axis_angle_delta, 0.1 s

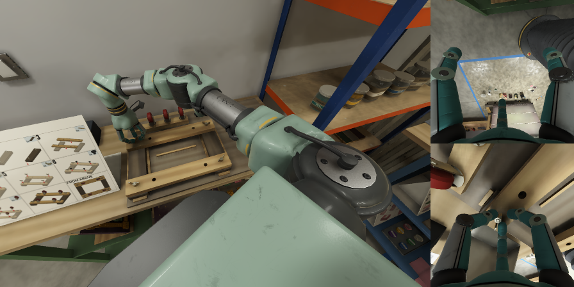R 633 -91 81, 0 1 -100, -98 20 0, 19, tips 0 -18 146, 16 9 146, -14 8 145. L 346 397 281, 0 0 -100, 0 -100 0, 142, tips 0 82 147, 71 -41 147, -71 -41 147. Base. Head -42 52. Camera 80 -48 603, 45 -42 -79, -68 -74 0

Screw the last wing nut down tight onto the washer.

right position: -0.3 0.0 -1.1; rotation: -0.02 0.02 -1.00 21.5; gripper: 2.1; thumb: 0.0 -0.1 0.0; index: 0.0 0.0 0.0; middle: -0.2 0.1 0.2
left position: 0.0 0.0 0.0
base: 0.0 0.0 0.0
